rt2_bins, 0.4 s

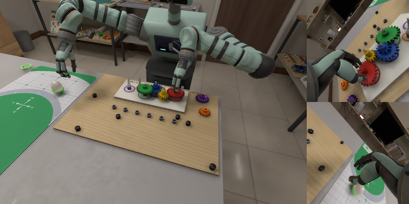R 634 -315 125, 0 0 -100, 100 -1 0, 28, tips 13 19 105, 20 60 105, 5 60 105. L 521 100 75, 0 0 -100, -100 4 0, 29, tips 13 -18 105, 20 -60 106, 5 -60 105. Base. Camera 1075 151 482, -71 -19 -67, -29 96 3

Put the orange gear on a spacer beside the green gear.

0 128 128 128 128 128 128 164 128 128 128 128 128 128 128 128 128 143 169 150 128 128 130 162 128 128 128 128 128 128 128 128 128 128 128 128
